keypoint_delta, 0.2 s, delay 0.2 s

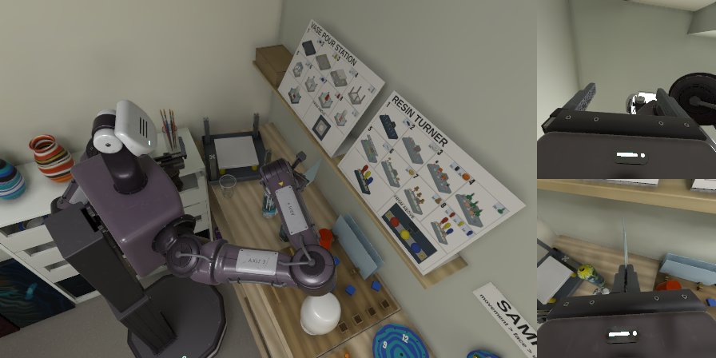R 196 827 686, 51 64 58, 75 1 -66, 3. L -289 746 723, 0 -100 0, -91 0 -41, 110. Base. Camera 1174, 7 78 63, 100 -9 0

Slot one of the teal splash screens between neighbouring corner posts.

R501500499503499497496499503 L500500500500500500500500500 B439586625
